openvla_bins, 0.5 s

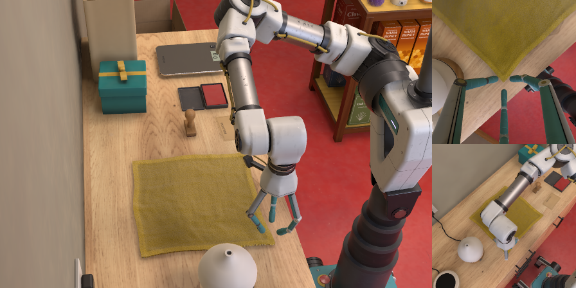R 132 195 1363, -4 73 69, 92 -25 32, 31, tips 0 -22 199, 19 11 200, -19 11 200. Camera 1135, 4 -73 -69

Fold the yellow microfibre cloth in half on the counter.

128 154 149 129 126 126 46 128 128 128 128 128 128 128 128 128
